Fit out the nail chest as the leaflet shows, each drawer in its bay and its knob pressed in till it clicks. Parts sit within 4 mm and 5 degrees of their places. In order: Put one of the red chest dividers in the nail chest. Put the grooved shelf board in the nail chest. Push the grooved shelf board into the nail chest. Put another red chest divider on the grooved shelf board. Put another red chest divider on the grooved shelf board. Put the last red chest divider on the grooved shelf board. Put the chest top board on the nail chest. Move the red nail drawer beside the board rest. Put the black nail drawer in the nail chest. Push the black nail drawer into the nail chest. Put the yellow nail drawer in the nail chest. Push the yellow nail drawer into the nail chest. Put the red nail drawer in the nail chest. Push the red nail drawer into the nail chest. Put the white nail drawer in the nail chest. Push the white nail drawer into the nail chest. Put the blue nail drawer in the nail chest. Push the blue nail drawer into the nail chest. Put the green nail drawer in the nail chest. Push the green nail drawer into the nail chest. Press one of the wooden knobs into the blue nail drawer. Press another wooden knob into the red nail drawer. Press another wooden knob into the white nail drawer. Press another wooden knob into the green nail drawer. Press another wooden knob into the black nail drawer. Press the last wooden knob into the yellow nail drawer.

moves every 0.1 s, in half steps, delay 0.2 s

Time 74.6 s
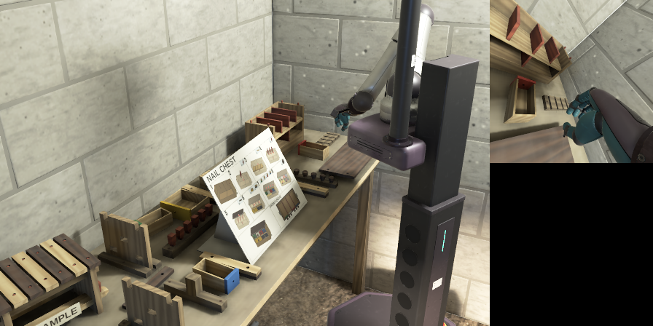C526 R597702747504593535461469587019t516533623i521565625m504569625r488567621l472569609e655589722

R565524444524456533500t499491503i500504502m500499501e650572417
R565526448525458535500e616564427
R565528448526458538500i500503501e573556455
R565530448529456541500e552566471
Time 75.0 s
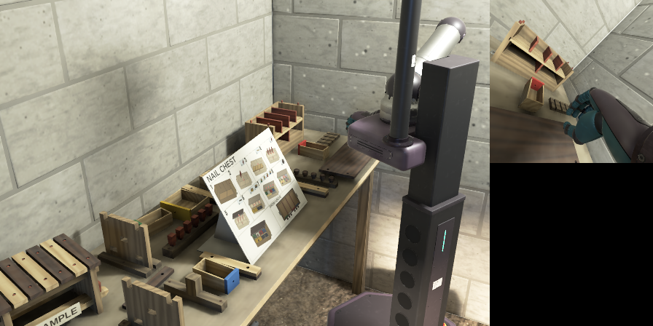C526 R605705740482588544449454572015t515535623i521563624m504567625r488567621l472569609e680600711

R569532443531454546500e545584479
R567534442532454549500e545602477
R565532444532456549500
R553528452526462542500
